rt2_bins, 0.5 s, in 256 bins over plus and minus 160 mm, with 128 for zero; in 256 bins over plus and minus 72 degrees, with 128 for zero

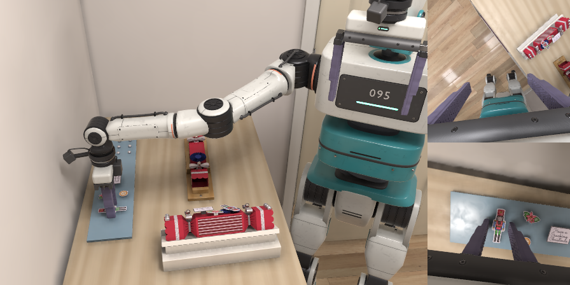R 467 -631 21, 1 0 -100, -85 -53 -1, 43. L 372 -13 459, 0 0 -100, 0 -100 0, 128. Base. Camera 1179 25 856, -76 -35 -55, -42 91 0

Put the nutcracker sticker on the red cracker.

0 128 128 128 128 128 128 209 128 128 128 128 128 128 0 128 128 128
